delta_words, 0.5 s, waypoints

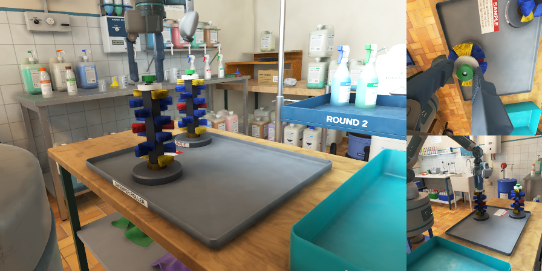R -116 42 681, 0 100 1, 96 0 28, 42. Camera 303, -1 28 96, 100 4 0

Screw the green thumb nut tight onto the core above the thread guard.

R left 15 away 13 ccw 61 tipright 1
